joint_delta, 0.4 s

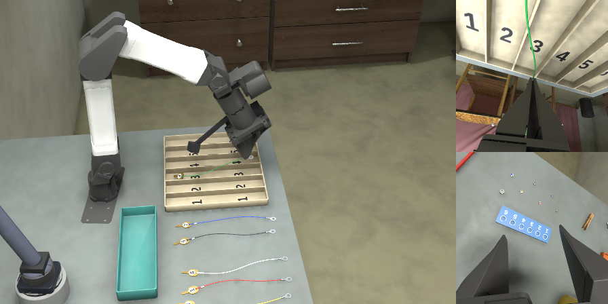R joints -23 -53 152 39 73 116, 301 -306 929, 70 3 -71, 53 -68 50, 75. L joints -13 2 117 34 91 4, 394 379 862, 43 13 -89, -30 95 -1, 2. Camera 407 -764 1782, -4 78 -62, 100 4 -1

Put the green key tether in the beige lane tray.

L502545557398500501498
